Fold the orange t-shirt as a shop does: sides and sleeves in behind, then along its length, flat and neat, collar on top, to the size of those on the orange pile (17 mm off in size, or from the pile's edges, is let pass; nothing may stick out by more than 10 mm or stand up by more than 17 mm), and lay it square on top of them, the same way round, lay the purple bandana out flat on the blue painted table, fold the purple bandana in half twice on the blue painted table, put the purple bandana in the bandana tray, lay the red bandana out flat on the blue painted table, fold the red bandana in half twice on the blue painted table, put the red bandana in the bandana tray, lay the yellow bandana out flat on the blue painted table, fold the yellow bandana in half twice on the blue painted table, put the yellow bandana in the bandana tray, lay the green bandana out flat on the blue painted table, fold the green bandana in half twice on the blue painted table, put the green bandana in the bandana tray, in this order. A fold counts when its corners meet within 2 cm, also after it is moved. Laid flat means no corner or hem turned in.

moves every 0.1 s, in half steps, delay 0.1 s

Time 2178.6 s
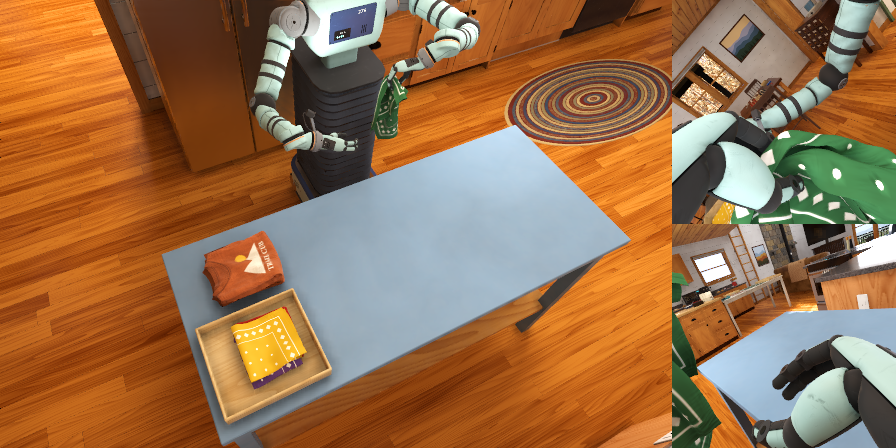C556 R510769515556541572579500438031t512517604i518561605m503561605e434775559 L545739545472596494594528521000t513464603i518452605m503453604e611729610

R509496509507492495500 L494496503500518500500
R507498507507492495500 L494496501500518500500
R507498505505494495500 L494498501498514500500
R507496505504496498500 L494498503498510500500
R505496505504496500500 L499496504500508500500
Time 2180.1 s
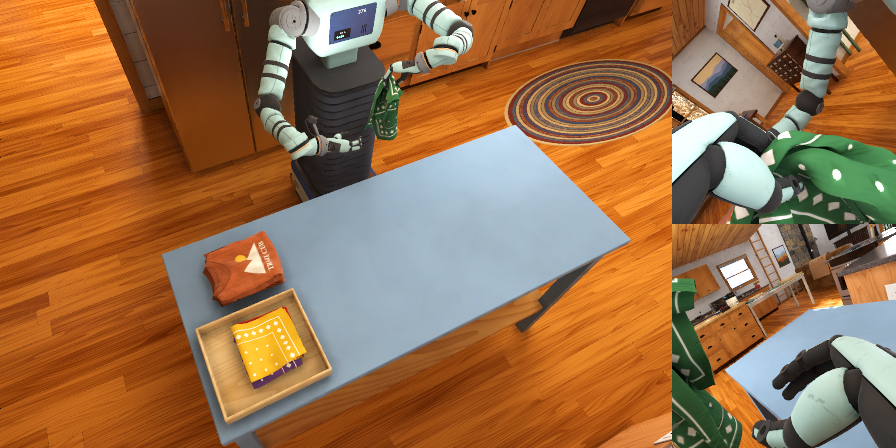C556 R513769517551531580584500446031t512517604i518561605m503561605e438774557 L542739545471596499596529500000t513464603i518452605m503453604e605729605

hold
hold
hold
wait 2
R503496508
R505498511
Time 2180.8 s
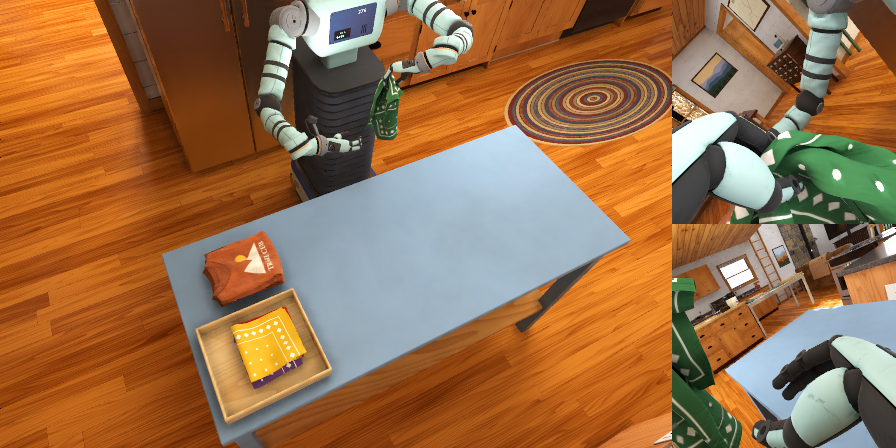C556 R513769517551531580584500446031t512517604i518561605m503561605e438774557 L542739545471596499596529500000t513464603i518452605m503453604e605729605

R508500519
R511502525500500498500
R514504531
R516506534500502500500e506524519
R517508536
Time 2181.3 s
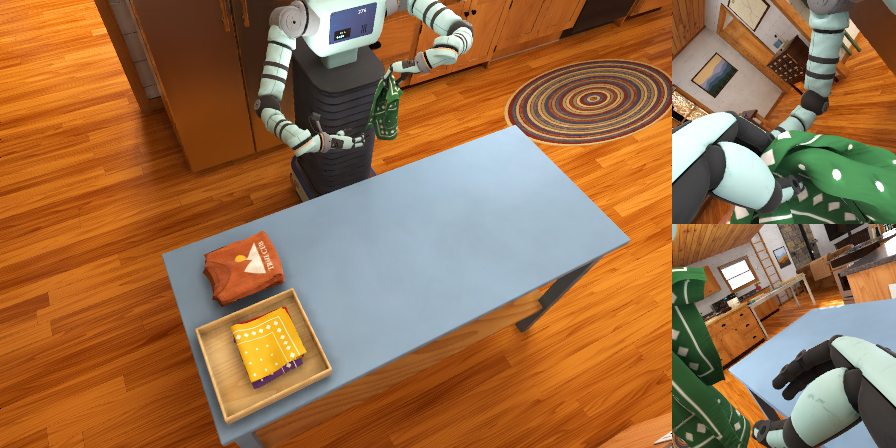C556 R515770522552531580584500446031t512517604i518561605m503561605e437778560 L542739545471596499596529500000t513464603i518452605m503453604e605729605

R517508536
R516506534
R518506534
R516506530
R513504527
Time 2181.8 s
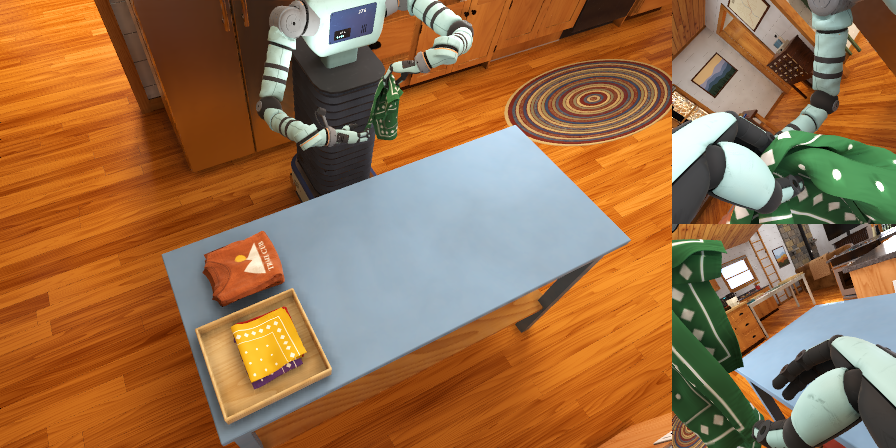C556 R520774532552531579584500445031t512517604i518561605m503561605e437784566 L542739545471596499596529500000t513464603i518452605m503453604e605729605

R513504523
R511504521
R511504521
R510502519
R510502519
